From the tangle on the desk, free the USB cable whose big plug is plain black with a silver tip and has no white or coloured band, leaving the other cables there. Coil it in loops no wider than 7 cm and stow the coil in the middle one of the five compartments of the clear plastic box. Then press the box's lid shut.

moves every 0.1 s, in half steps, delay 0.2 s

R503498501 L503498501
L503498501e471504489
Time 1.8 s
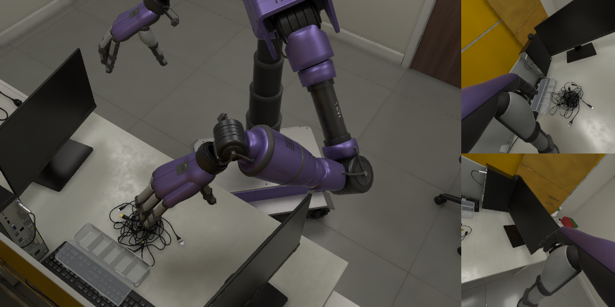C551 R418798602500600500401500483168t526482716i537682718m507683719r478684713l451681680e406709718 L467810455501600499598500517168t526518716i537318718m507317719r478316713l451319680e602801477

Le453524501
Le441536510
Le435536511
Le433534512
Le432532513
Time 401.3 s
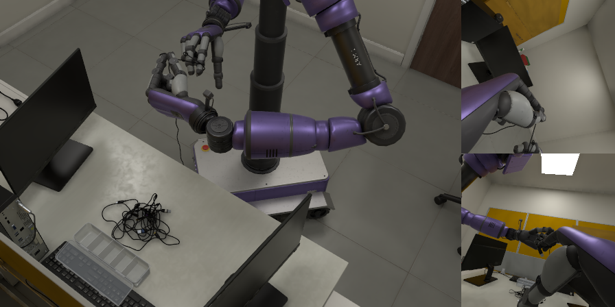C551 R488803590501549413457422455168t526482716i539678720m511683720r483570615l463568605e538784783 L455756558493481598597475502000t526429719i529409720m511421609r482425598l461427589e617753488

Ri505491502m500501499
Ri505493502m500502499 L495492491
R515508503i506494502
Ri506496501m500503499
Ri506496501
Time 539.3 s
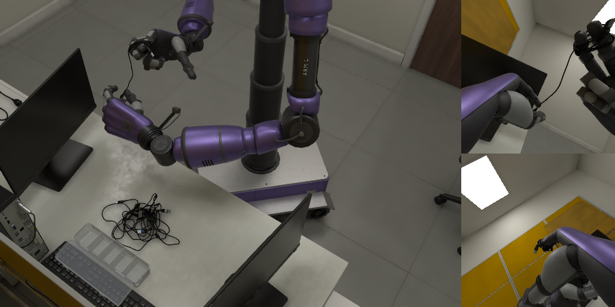C551 R451774575517486402417445493168t526482716i542687717m511684719r483571615l463568605e490784760 L407819583485531594592539502000t526427717i529378720m509424630r483429616l463432604e566784515

Ri502505498 Lt500502500i499505499
Ri502504498m499501500 Li500504500
Lt500502500m499499500
Ri502502498m499500500 Lt500502500i500503500
Lt500502500i500504500
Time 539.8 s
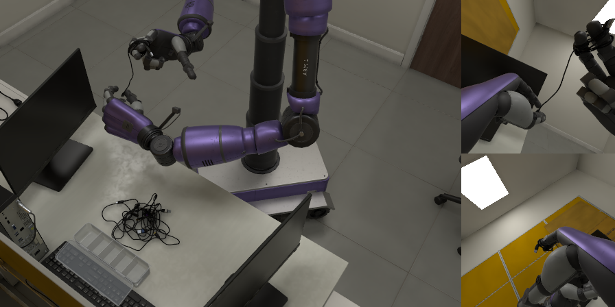C551 R451774575517486402417445493168t526482716i542687717m511684719r483571615l463568605e490784760 L407819583485531594592539502000t526429717i529382719m509424630r483429616l463432604e566784515

Li500504500m499500501
Lt500502500
Li501504499m499500501
Ri502506497 Lt501502500i501504499m499499501
Lm498499500
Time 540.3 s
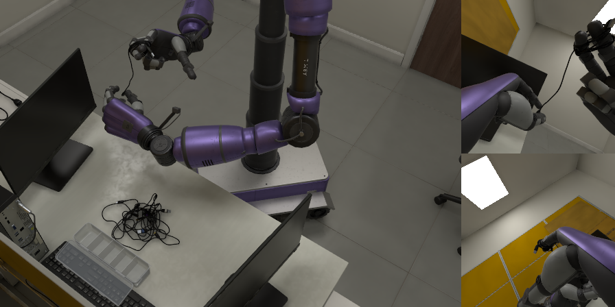C551 R451774575517486402417445493168t526482716i542685718m511682719r483571615l463568605e490784760 L407819583485531594592539502001t526432717i530385720m508424630r483429616l463432604e566784515

Rm498503500 Lt500502500i500501500
Ri502507497 Li501501500
Lm498500501
Li501498500
Lt501489497i502507498m498500497r500500497l501500497
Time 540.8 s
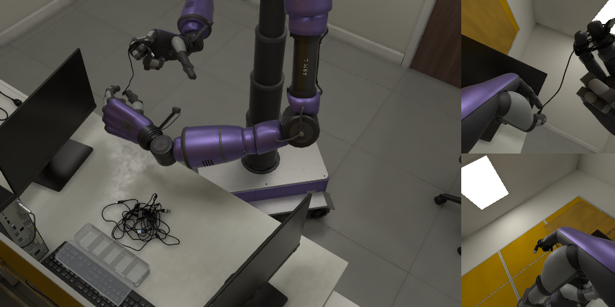C551 R451774575517486402417445493168t526482716i542686717m511683720r483571615l463568605e490784760 L407819583485531594592539502002t526434717i532388719m506424629r483429616l463432604e566784515

Rm499502499 Lt500497500i501500500m498500500r500501500l501500500
Li500498501r500500501
Lt500502502m498500502
Lt500499500i500498500
Ri502505498 Lt500497500
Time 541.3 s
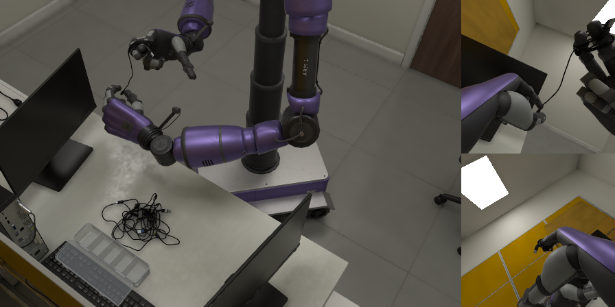C551 R451774575517486402417445493168t526482716i542686717m511683719r483571615l463568605e490784760 L407819583485531594592539502000t526431718i535388720m504424630r483430616l463432604e566784515

Lt500497500
Ri502504498m499501500 Lt501494498i500502499m499500498r500500498l500500499
Lt501485494i501511496m499501494r500500495l500500496
Ri501503499 Lt500500501i499497501m499500500r500501500l501500500
Li498492502r500500502l500500502
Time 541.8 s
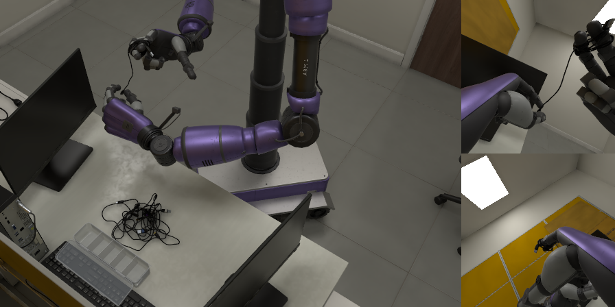C551 R451774575517486402417445493168t526482716i542686717m511684719r483571615l463568605e490784760 L407819583485531594592539502000t527425716i536390718m503424629r483429615l463432604e566784515

Ri501504498 Lt499508503i498491502
Ri501500499 Ll500500501
Ri501498500m499500500 Li498498500
Ri501495502 Li498497500
Ri501496501
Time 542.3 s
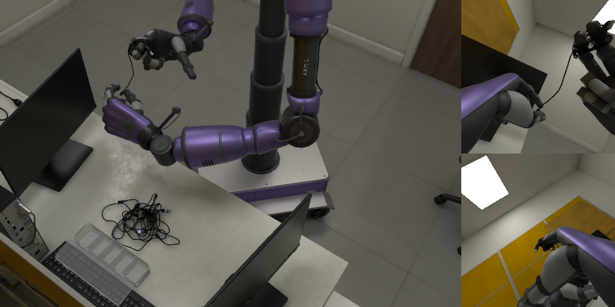C551 R451774575517486402417445493168t526482716i542688716m511684719r483571615l463568605e490784760 L407819583485531594592539502000t526427717i536386719m503424629r483429616l462432605e566784515

Ri500494502m500499500
Ri500494502 Lt500502500i499494500
Ri500495503 Lt501492497i500504498m500500497r500500497l501500497
Ri500495502 Lt502482493i501515496m500501494r500500495l501499495
Lt502476491i502522494m500501494r500500495
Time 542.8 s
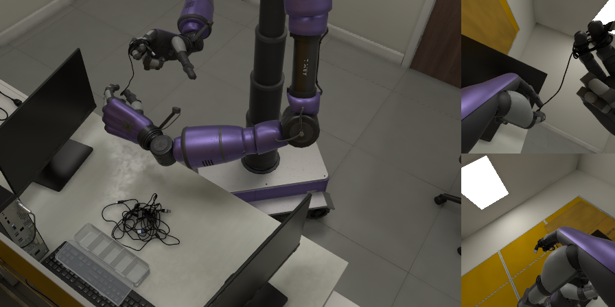C551 R451774575517486402417445493168t526482716i542681718m511683719r483571615l463568605e490784760 L407819583485531594592539502000t526428717i536381719m503424629r483429616l463432605e566784515

Ri501501500 Lt502484494m500501494r500500495l501499496
Lt501493497i501507498m500500494r500499495l501499496
Rm499502500 Lt500501500i498500500m500500494r500499495l501499496
Ri501500500 Lt499507502i497493502m500500494r500499495l501499496
Rm499503499 Lt498514504i496487503m500500495r500499495l500499496
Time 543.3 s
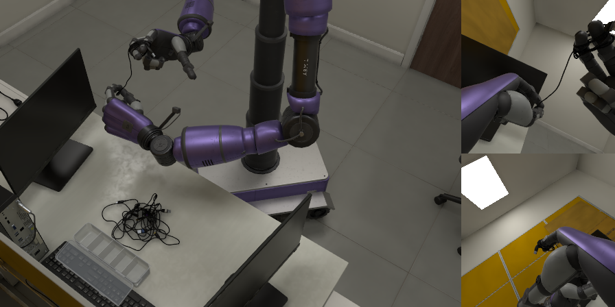C551 R451774575517486402417445493168t526482716i541683718m511682719r483571615l463568605e490784760 L407819583485531594592539502000t528413712i539394716m504425620r483429607l463430597e566784515

Li498488502m500500495r500499495l500499496
Lt500499500i499502500m499498498r500498498l500499498
Lt502484495i500516496
Lt503479492i500521494m499498499r500498499l500500499
Rm498503500 Lt502485494i499514496m500498498r500498497l500499498
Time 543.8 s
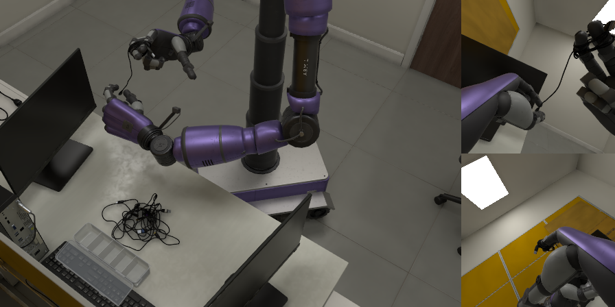C551 R451774575517486402417445493168t526482716i541682718m511682719r483571615l463568605e490784760 L407819583485531594592539502000t527418714i535389718m503423614r483427601l462428592e566784515

Lt501493497i498507498m500499496r500499496l499499497
Lt500500499i497500500m500499495r500499496l499499497
Lt500506502i497494502m500499495r500499496l499499497
Ri502500500m498503499 Lt500513504i498487503m500499495r500499496l500498497
Li498488502m500500501r500499501l501500501
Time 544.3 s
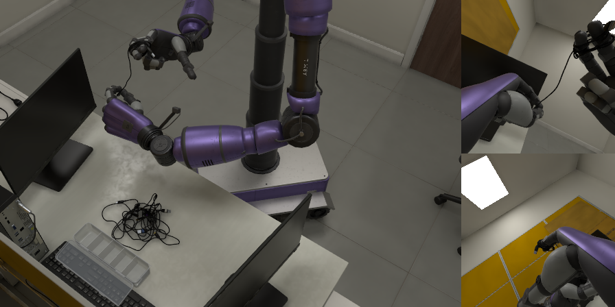C551 R451774575517486402417445493168t526482716i541682718m511683720r483571615l463568605e490784760 L407819583485531594592539502000t526415712i532392717m504421608r483425596l460426588e566784515

Lt500503501i499498500m500501507r501502506l502502505
Lt501487496i500513497m500502508r501502507l502503506
Lt503477492i502523494m499501504r501501503l501501503
Lt502482493m499500499r500499499l500500499
Lr500498497l500499498
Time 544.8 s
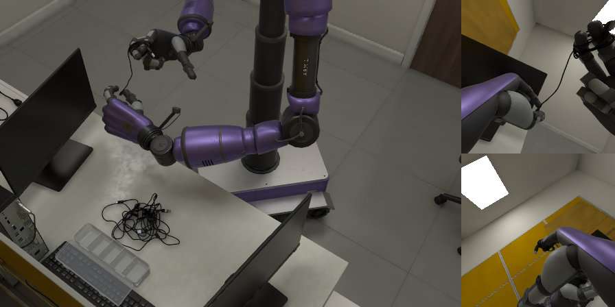C551 R451774575517486402417445493168t526482716i541683718m511683719r483571615l463568605e490784760 L407819583485531594592539502000t528413712i531390717m504423613r484426601l461428592e566784515

Li500512497m501499498
R498500505498502501500 L504498500i499512497m503499499r500499498
R492504511495502503500 L508496498503502498500m503499499l501499499
R484510520490502503500 L513494495506504494500t501491496m503499500r499500499
R472516532484504504500 L517490493509506492500i500513496
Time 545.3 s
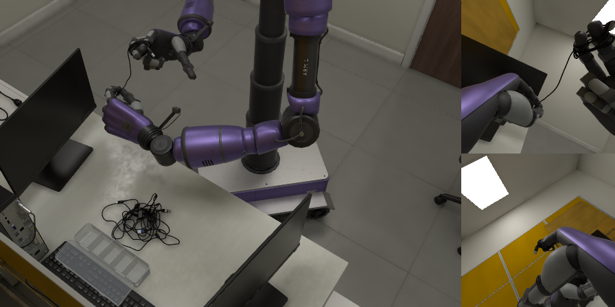C551 R451774575516485402417445495168t526482716i541683718m511683719r483571615l463568605e490783760 L408819583485531594592539502000t527412711i530392717m506422610r483425598l461427590e566784515

R464526534481506506500i503500500 L525488491510508490500t502490496m502500500
R459534532482506508500 L532486491509508488500t499517507i497491503m501502521r500505518l502505515
R455532518489506513500 L534486490499506487500t499515507i497494503
R451526498501504518500m498504499 L535488489489504488500t500512506i498496502m501501517
R448522488510500517500e434476464 L533488489482506492500t500501501i499503500
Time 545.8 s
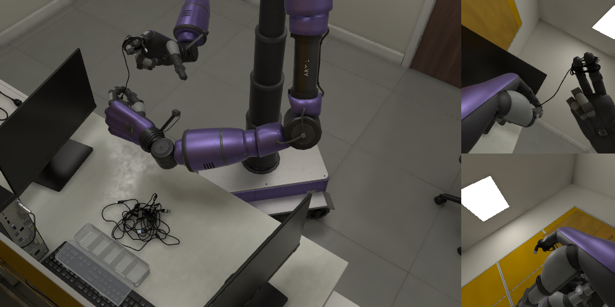C551 R440781584512472405422438509168t526482716i542683718m511683719r483571615l463568605e486783754 L415815581494526596596528499000t526422716i528387719m509425625r483430612l463431601e569781508

R447524491514494517500i502499500 L530490488481510495500i499505500l500500501
R456528499513494516500 L522494490484512495500t500499500i499505500
R478516501509496509500m497504499 L513498495i500505500m500499500
R498504501 Li500506500
Ri503502499 Li500506500
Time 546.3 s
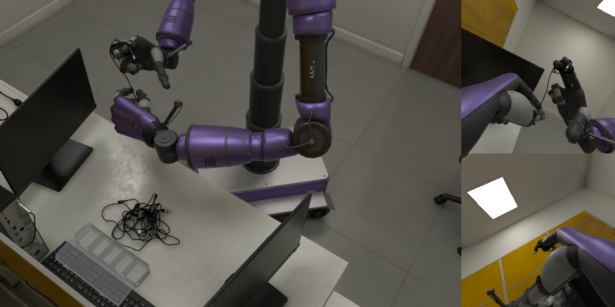C551 R428788583518480404431428502168t526482716i541680719m512682719r483571615l463568605e473778749 L421815578502539592597521489000t526423718i527390720m510424630r483430616l462432604e571773493

Ri503503499 Li500506500
Rm496506499 Li501506500
R501498502500500500500i503503499 Li501506500
Ri503503499m497506499 Li501507500
R504496500 Li500507500
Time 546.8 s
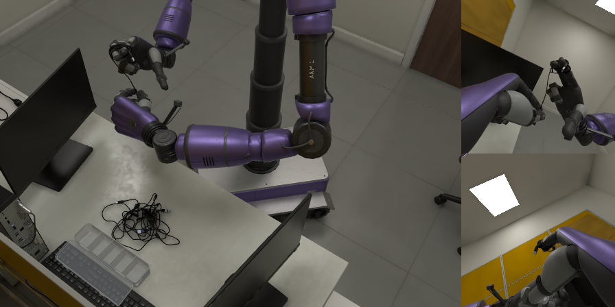C551 R428788583518482403431428501168t526482716i541682719m511682719r483571615l463568605e473778750 L421815578502539592597522489000t526424718i528399720m511424630r483430616l462432604e571773494

Li501508499
Ri503500500 L503498501t501492498i502510497m500500499r500500499l501500499
Ri503499500 Lt502481494i504520493m500500495r500499495l501499496
Rm498505499 Lt503472490i505528489m501501494r500500495
Lt503472489i505530488m501500494r500500495l501499496
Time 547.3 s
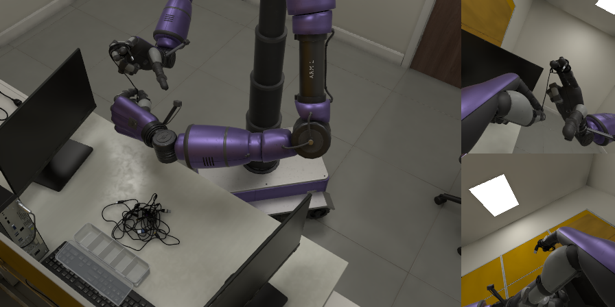C551 R428788582518482403430428501168t526482716i542684718m510683719r483571615l463568605e473778750 L422814578502539592597522489000t526425718i529404721m511424629r483430615l463432604e571773494

Ri503501500 Lm500500494r500500495l501499496
Lm500500494r500499495l501499496
Lm500500495r500499495l501499496
Rm498505498 Lm500500495r499499495l500499496
Lm500500495r499499495l500499496
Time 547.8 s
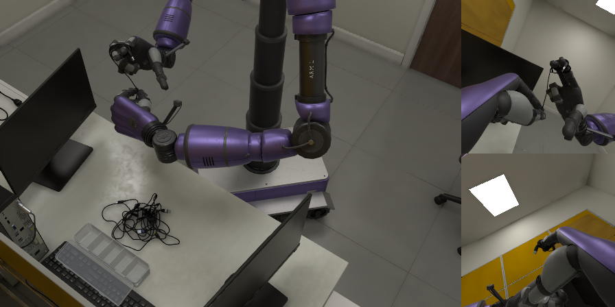C551 R428788582518482403431428501168t526482716i542683718m511684720r483571615l463568605e473778750 L422814578502539592597522489000t528424718i531404721m511424618r483429606l463429596e571773494

R501502502 L504500500m500499495r499499495l500499496
R492510502501498506500i502499500 L508500498496504497500m500499496l500499496
R482522505504494511500 L513498495494510494500m500498497r500498497l500499497
R473536508505494518500 L514498488494514490500m500498498
R473546508507496521500 L519502485493514483500r500497498
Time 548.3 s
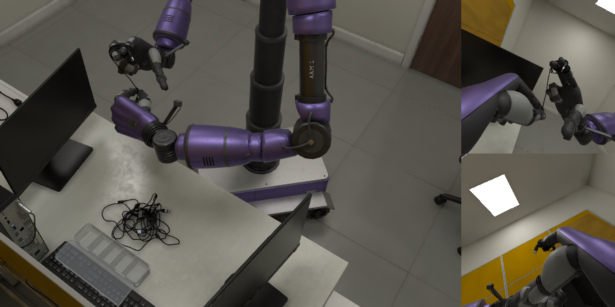C551 R427790583519483403432426500168t526482716i541682718m511683719r483571615l463568605e470777748 L423814578504540592597520486000t528424718i531404721m511423611r483428600l462428590e570771491

R480546502508502523500m497506499 L523500485493510479500r499497499
R489536492510510522500i503502499 L528498484494504478500
R497528479510518517500 L529498486495494480500
R500518468508522509500 L528500489494486481500
R502518462507526505500i503503498m497507499 L528500489494482485500
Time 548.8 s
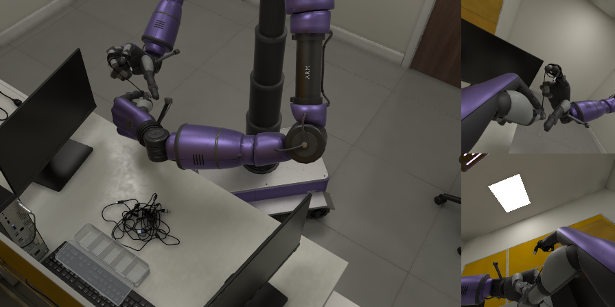C551 R421802583519492402447415497168t526482716i541680719m511682719r483571615l463568605e467776741 L428815574519542589598502478000t528424718i531404721m511421610r482425598l462427589e567763479

R501518461506528503500i503505498m497508499 L528500489495480487500
R500522459508526502500 L530500492493478488500
R496528461510526501500i504506497 L533498493490480490500
R498532467513526502500t500499500i504507497m497507498 L535494492486482492500
R501534472515524503500i503507497e529512470 L537490496483484491500
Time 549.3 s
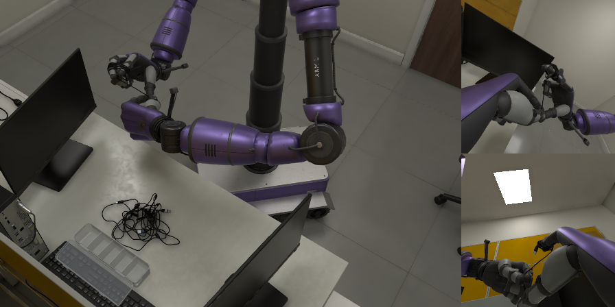C551 R419810571495499400452412503168t526482716i542681719m511683720r483571615l463568605e479782733 L435815571507547588599486499000t528424718i531404721m511421610r482425598l462427589e578750468

R500530479516522505500i503508497e524508477 L544482501486486487500e501462469
R505532488517520506500m497508498 L547474501488488484500e508478486
R509534500518514511500i502507497 L552468503495488482500
R514538508517508514500 L556466505499490482500
R515534515513502511500 L548474508504494486500
